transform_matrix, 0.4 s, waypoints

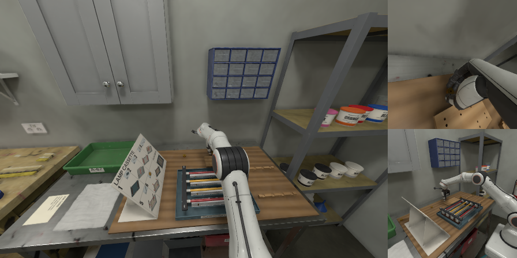R 857 -64 37, 2 -1 -100, 70 -71 2, 17, tips 22 47 177, 34 84 178, 9 86 178, -14 58 86, -30 58 77. Base. Head -5 28. Camera 34 149 680, 88 -7 -47, -8 -100 0
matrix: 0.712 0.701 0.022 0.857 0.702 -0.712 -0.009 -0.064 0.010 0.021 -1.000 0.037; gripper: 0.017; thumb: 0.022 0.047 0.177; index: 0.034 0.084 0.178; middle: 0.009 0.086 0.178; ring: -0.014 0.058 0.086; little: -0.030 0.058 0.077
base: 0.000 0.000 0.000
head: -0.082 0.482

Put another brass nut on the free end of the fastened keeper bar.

matrix: 0.727 0.687 0.025 0.820 0.687 -0.727 -0.009 -0.071 0.012 0.024 -1.000 0.105; gripper: 0.002; thumb: 0.022 0.056 0.174; index: 0.033 0.080 0.177; middle: 0.009 0.081 0.176; ring: -0.014 0.059 0.081; little: -0.030 0.059 0.073
